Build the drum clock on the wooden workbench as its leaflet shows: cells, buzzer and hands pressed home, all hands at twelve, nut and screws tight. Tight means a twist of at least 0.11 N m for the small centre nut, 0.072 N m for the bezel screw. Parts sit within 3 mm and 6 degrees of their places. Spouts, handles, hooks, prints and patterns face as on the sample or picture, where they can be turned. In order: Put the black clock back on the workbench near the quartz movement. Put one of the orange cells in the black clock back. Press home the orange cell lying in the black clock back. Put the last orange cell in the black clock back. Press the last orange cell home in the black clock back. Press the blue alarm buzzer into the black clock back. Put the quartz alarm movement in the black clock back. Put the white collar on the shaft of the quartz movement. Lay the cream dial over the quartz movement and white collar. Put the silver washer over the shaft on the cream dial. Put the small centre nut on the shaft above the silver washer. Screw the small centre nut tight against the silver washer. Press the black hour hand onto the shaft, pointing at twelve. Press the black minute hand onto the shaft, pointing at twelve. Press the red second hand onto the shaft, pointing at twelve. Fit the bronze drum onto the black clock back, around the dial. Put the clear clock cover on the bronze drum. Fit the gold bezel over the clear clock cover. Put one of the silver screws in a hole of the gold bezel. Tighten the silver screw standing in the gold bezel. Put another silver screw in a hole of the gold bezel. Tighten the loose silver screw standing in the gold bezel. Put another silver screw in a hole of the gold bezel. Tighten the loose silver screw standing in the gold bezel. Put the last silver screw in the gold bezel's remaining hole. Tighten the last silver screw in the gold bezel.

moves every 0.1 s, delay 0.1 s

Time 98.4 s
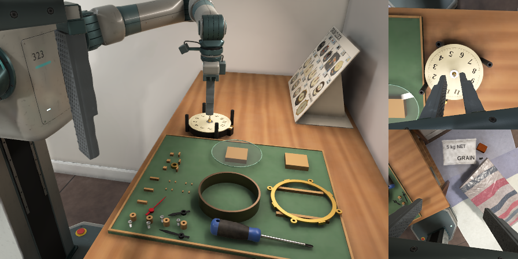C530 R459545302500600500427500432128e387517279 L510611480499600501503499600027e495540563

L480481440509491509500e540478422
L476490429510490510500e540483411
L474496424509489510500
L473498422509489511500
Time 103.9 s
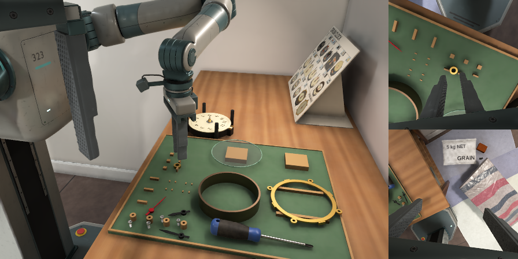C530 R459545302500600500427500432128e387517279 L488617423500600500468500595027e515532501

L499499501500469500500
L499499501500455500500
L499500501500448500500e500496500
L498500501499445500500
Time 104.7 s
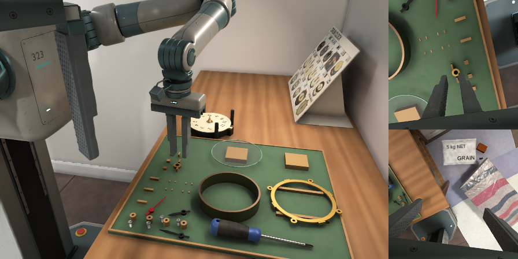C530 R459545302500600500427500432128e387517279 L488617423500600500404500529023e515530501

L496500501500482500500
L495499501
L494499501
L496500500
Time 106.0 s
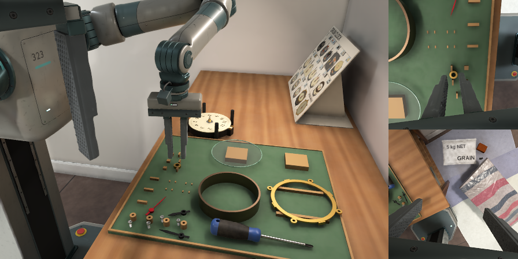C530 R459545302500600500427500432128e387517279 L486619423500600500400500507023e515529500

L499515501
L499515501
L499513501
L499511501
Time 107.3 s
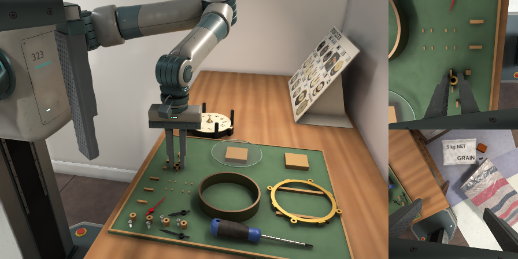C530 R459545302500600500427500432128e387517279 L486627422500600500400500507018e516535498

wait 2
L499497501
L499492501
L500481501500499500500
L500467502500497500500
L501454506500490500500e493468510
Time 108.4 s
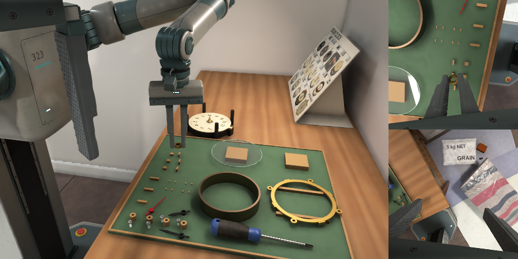C530 R459545302500600500427500432128e387517279 L487610426500600500401500489018e513523505

L522486561500461500500
L524494564500461500500
L524498566501461500500e479502570
L524499566501461500500e475503568
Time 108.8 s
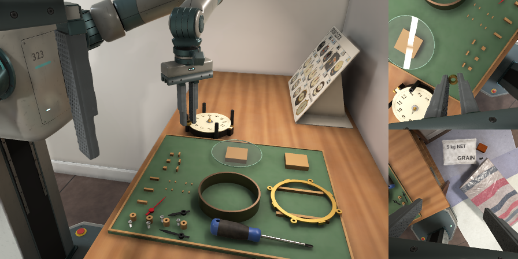C530 R459545302500600500427500432128e387517279 L494603444500600499415499448018e508519527

L524500566501460500500e472505566
L523502565500461500500e470509563
L523505563500462500500e470513557
L520511555500467500500e473515549
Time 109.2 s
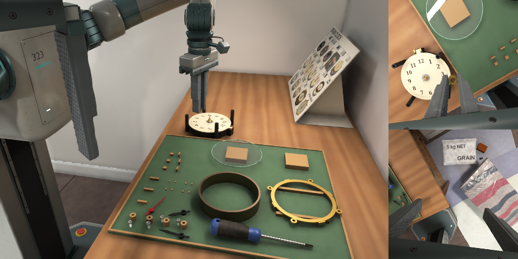C530 R459545302500600500427500432128e387517279 L502603465500600499446499416018e499521549

L515517542501474500500
L509519527501483500500
L504515514501491500500
L502510506
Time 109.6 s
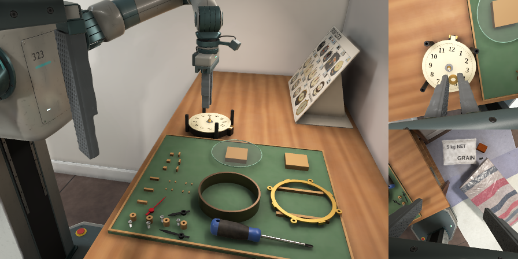C530 R459545302500600500427500432128e387517279 L508608480499600499476499403018e492525563

L500505502
hold
L499501500
hold
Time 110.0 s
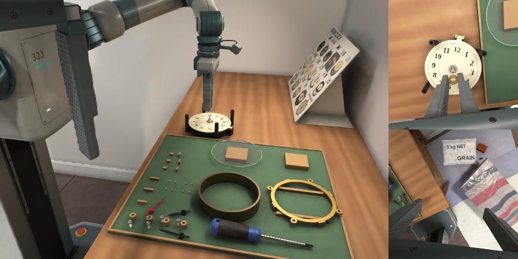C530 R459545302500600500427500432128e387517279 L509611482499600500479500402018e492527564

hold
L499500501
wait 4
L501500500
L503502500
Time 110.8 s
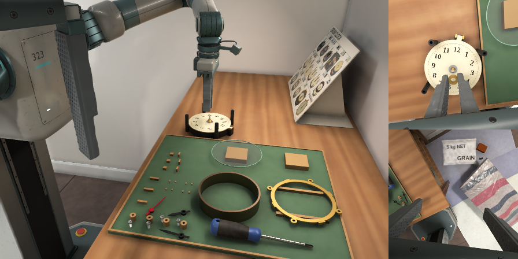C530 R459545302500600500427500432128e387517279 L509611482500600500479500402018e492527564

L504503499500500499500
L504504499
L503504499
L503505500
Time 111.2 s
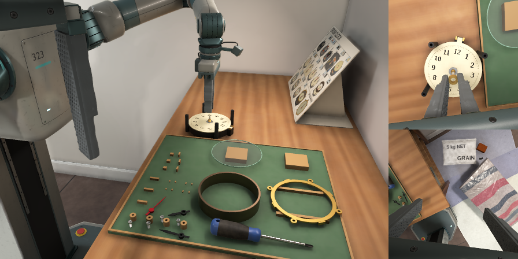C530 R459545302500600500427500432128e387517279 L510612481500600500479500402018e492528563

L502506500
L501506501
L500506501
L499507501
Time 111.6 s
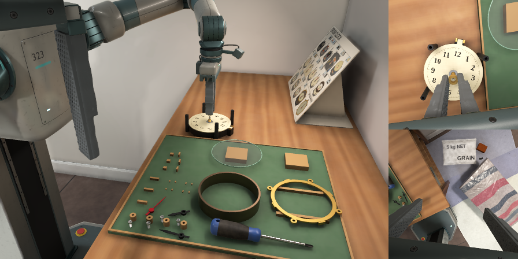C530 R459545302500600500427500432128e387517279 L511614481500600500479500402018e493529562

L499507501
L499507501
L499507501
L499506500
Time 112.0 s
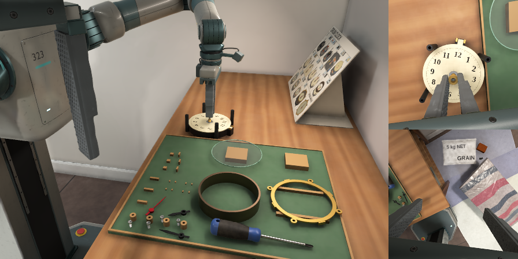C530 R459545302500600500427500432128e387517279 L511616481500600500479500402018e493530562

L499506500
L499506500
L499507501
L499506501
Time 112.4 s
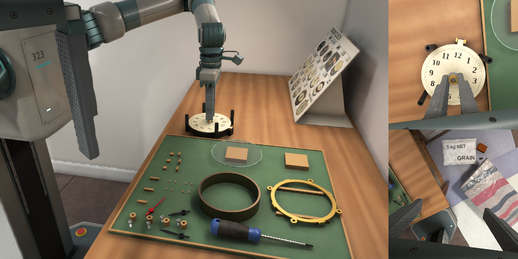C530 R459545302500600500427500432128e387517279 L511619481500600500479500402018e494531562

L499504501
hold
hold
L499500501500522500500e501498498
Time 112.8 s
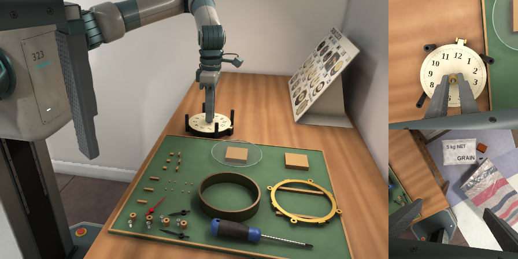C530 R459545302500600500427500432128e387517279 L511620481500600500479500402018e494532562

L499500501500545500500
L499500501500563500500
L499500501500569500500e501502499
L499500501500571500500
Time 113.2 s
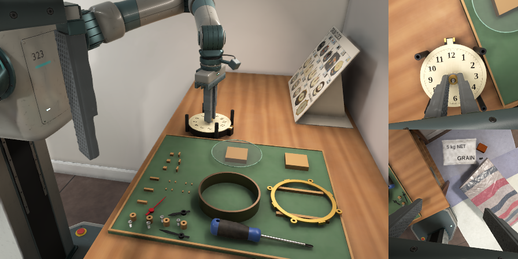C530 R459545302500600500427500432128e387517279 L511620481500600500444500417018e494532562

L500500501500572500500
L500500501500572500500e501501499
L500500501500572500500
L499500501500572499500
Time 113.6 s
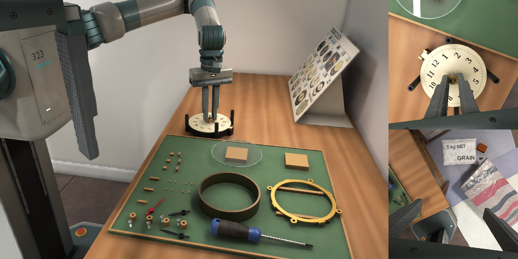C530 R459545302500600500427500432128e387517279 L511620481500600500402500483018e494533562

L499500501500573499500e500501500
L499500501500573500500
L499500501500572500500
L499500501500572500500e501501499
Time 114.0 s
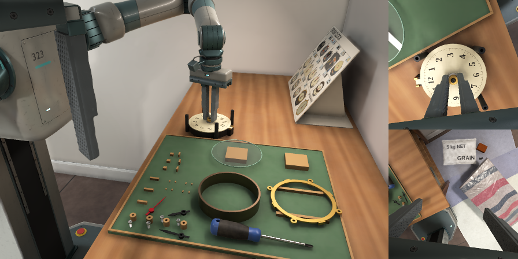C530 R459545302500600500427500432128e387517279 L511620481500600500420500560018e494533562

L499500501500572499500
L499500501500572499500
L499500501500572500500e501502499
L500500501500572500500
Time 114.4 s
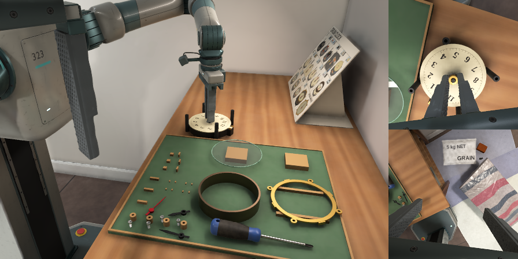C530 R459545302500600500427500432128e387517279 L511620481501600500488500599018e494534563

L500500501500572500500e501500498
L500500501500572500500
L500500501500569499500
L499500500500550499500
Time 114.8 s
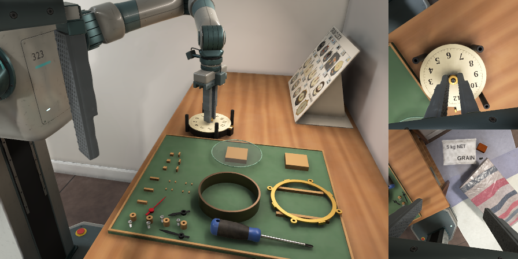C530 R459545302500600500427500432128e387517279 L511620481500600500564500577018e494534563

L499500500500528499500
hold
hold
L499500500500501500500
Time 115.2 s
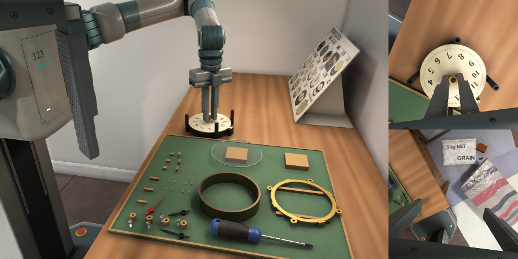C530 R459545302500600500427500432128e387517279 L511620481500600500590500543018e494535563

hold
hold
L499500501500500500510
L499500501500500500507
hold
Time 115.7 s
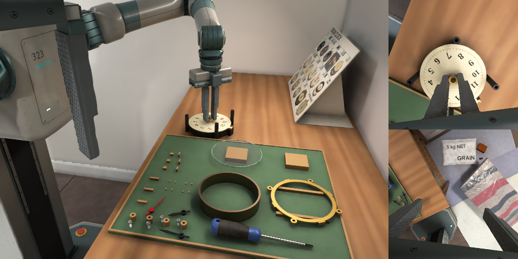C530 R459545302500600500427500432128e387517279 L511621481500600500591500542028e494535563

hold
L500500501500489500500e501497498
L500500500500468500500
L500499500500449500500
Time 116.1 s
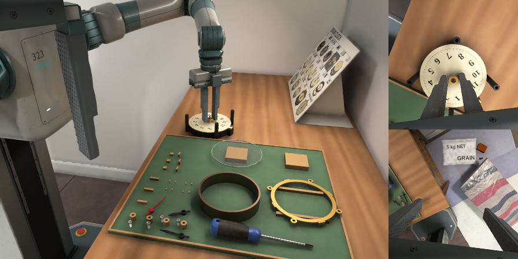C530 R459545302500600500427500432128e387517279 L511621481500600500590500544025e494535563

L499499500499437500500e500498499
L499499501499433500500
L499499501499432500500
L499499501500432500500e501499498
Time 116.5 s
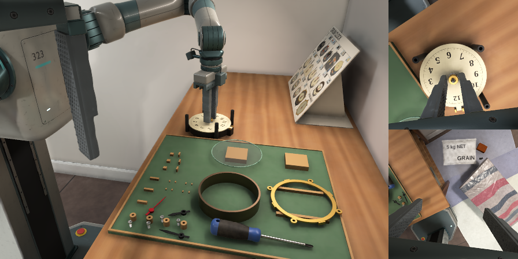C530 R459545302500600500427500432128e387517279 L511621481500600500547500588025e494534562

L499499501500432500500
L499499501500432500500e501496497
L499499500500432500500
L499499500500432500500
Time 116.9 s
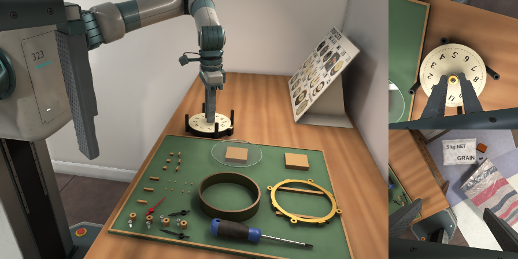C530 R459545302500600500427500432128e387517279 L511621481500600500473500596025e494534562

L499500500499431500500e500499500
L500500501499431500500
L500499501499431500500
L499499501500432500500e501498498
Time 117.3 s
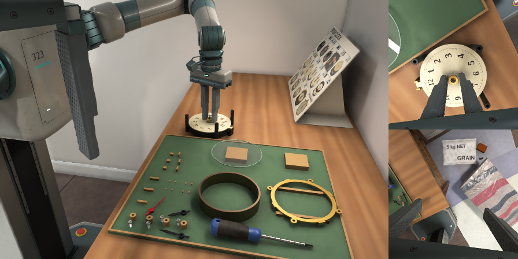C530 R459545302500600500427500432128e387517279 L511621481500600500409500541025e494533562

L499499501500432500500
L499499500500432500500
L499499501500432500500e500498500
L499499501500432500500
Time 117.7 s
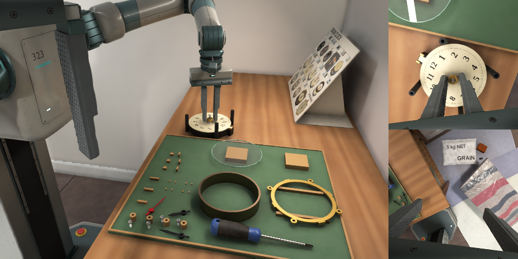C530 R459545302500600500427500432128e387517279 L511621481500600500403500475025e494533562

L500499501500431500500e501496497
L500499501500431500500
L500499501500431500500
L499500501500432499500e501499498
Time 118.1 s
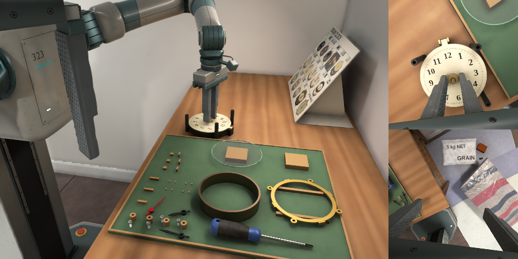C530 R459545302500600500427500432128e387517279 L511620481500600500448500415025e494532562

L499500500500432499500
L499499500500432500500e501496498
L499499500499432500500
L499499501500432500500
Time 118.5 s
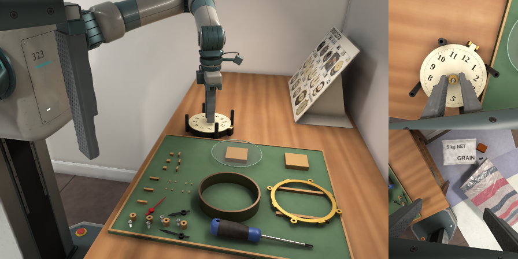C530 R459545302500600500427500432128e387517279 L511621481500600500522500402025e494532562

L499500501500431500500e501499498
L499499501500443500500
L499499501500463500500
hold
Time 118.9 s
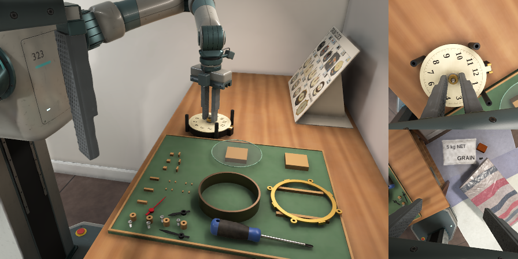C530 R459545302500600500427500432128e387517279 L511621481500600500582500443025e494531562

hold
hold
hold
L500500500500500500475
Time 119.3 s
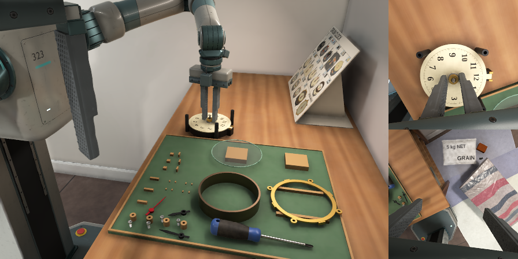C530 R459545302500600500427500432128e387517279 L511620481500600500590500456025e494531562

hold
hold
hold
L499499501499504500500
L499500501500522500500e500499501
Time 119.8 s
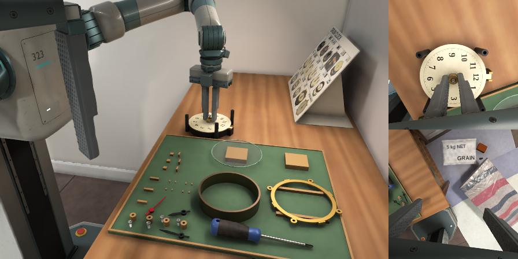C530 R459545302500600500427500432128e387517279 L511620481500600500590500457019e494531561

L499500501500544500500
L499500501500560500500
L499500500500568500500e501502500
L499500501500570500500
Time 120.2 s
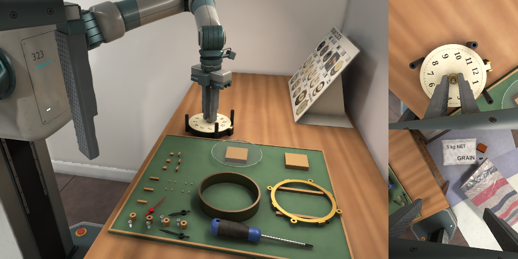C530 R459545302500600500427500432128e387517279 L511620481500600500568500426019e494531561

L499500500500571500500e501500499
L499500501500571500500
L499500501500571500500
L499500501500571500500e500501501
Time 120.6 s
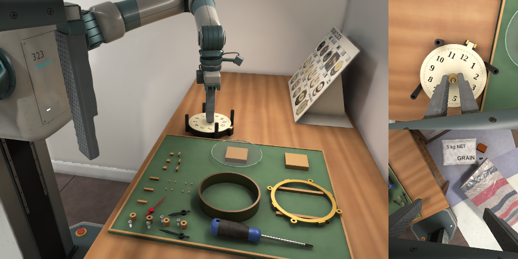C530 R459545302500600500427500432128e387517279 L511620481500600500495500400019e494532562

L499500501500571500500
L499500501500571500500
L499500500500571500500e501502500
L499500500500571500500
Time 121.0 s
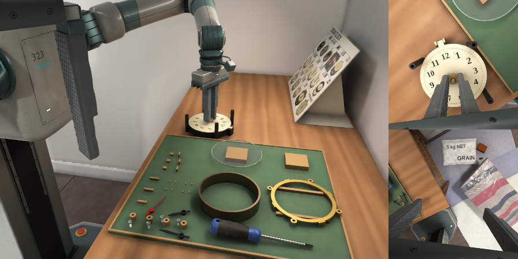C530 R459545302500600500427500432128e387517279 L511621481500600500425500434019e494532562

L499500500500571500500
L499500501500571500500e501501498
L499500501500571500500
L499500501500572500500
